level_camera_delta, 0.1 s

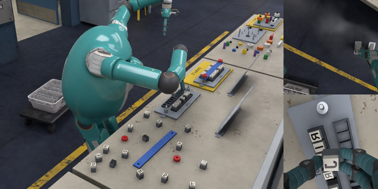R 216 854 1490, -1 100 1, -71 -1 70, 21, tips 0 -19 145, 12 19 146, -12 19 147. L 183 706 2051, 1 100 0, -11 0 -99, 126, tips 0 75 145, 12 -74 147, -12 -74 147. Base. Camera 954, 2 51 86, 100 -4 0

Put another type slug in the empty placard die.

R493509539500478500485t500509497i500494498m500492497 L500500500 B500500500
